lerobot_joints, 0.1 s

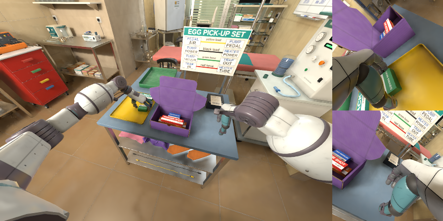R joints 72 48 -54 130 37 -94 63, 618 -143 178, 0 0 -100, 100 0 0, 60, tips 22 18 153, 30 98 155, 6 98 155. L joints 63 50 -39 78 92 -68 -79, 778 383 30, 25 3 -97, -14 99 0, 81, tips 21 -7 153, 30 -109 154, 6 -109 154. Torso joints 487. Base. Head 16 44. Camera 190 23 636, 69 20 -69, 28 -96 0
{"right_j1.pos": 71.7, "right_j2.pos": 48.2, "right_j3.pos": -54.1, "right_j4.pos": 130.1, "right_j5.pos": 37.3, "right_j6.pos": -94.0, "right_j7.pos": 63.3, "right_grip.pos": 51, "right_thumb_x.pos": 21.6, "right_thumb_y.pos": 17.7, "right_thumb_z.pos": 153.4, "right_index_x.pos": 29.6, "right_index_y.pos": 98.3, "right_index_z.pos": 154.6, "right_middle_x.pos": 5.9, "right_middle_y.pos": 98.2, "right_middle_z.pos": 154.5, "left_j1.pos": 63.2, "left_j2.pos": 50.3, "left_j3.pos": -38.9, "left_j4.pos": 77.9, "left_j5.pos": 91.9, "left_j6.pos": -68.1, "left_j7.pos": -79.0, "left_grip.pos": 68, "left_thumb_x.pos": 21.0, "left_thumb_y.pos": -7.1, "left_thumb_z.pos": 153.0, "left_index_x.pos": 29.6, "left_index_y.pos": -108.7, "left_index_z.pos": 154.5, "left_middle_x.pos": 5.9, "left_middle_y.pos": -108.8, "left_middle_z.pos": 154.2, "t1.pos": 487.2, "forward.pos": 0.0, "left.pos": 0.0, "turn_left.pos": 0.0, "pan.pos": 16.1, "tilt.pos": 44.0}

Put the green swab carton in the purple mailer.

{"right_j1.pos": 71.7, "right_j2.pos": 48.2, "right_j3.pos": -54.1, "right_j4.pos": 130.1, "right_j5.pos": 37.3, "right_j6.pos": -94.0, "right_j7.pos": 63.3, "right_grip.pos": 51, "right_thumb_x.pos": 21.6, "right_thumb_y.pos": 17.2, "right_thumb_z.pos": 153.4, "right_index_x.pos": 29.6, "right_index_y.pos": 98.4, "right_index_z.pos": 154.7, "right_middle_x.pos": 5.9, "right_middle_y.pos": 97.9, "right_middle_z.pos": 154.5, "left_j1.pos": 63.1, "left_j2.pos": 50.4, "left_j3.pos": -38.9, "left_j4.pos": 77.9, "left_j5.pos": 91.8, "left_j6.pos": -68.1, "left_j7.pos": -79.0, "left_grip.pos": 67, "left_thumb_x.pos": 21.0, "left_thumb_y.pos": -9.1, "left_thumb_z.pos": 153.0, "left_index_x.pos": 29.7, "left_index_y.pos": -106.8, "left_index_z.pos": 154.5, "left_middle_x.pos": 5.8, "left_middle_y.pos": -108.3, "left_middle_z.pos": 154.2, "t1.pos": 487.3, "forward.pos": -0.1, "left.pos": 0.1, "turn_left.pos": 0.0, "pan.pos": 16.1, "tilt.pos": 44.0}
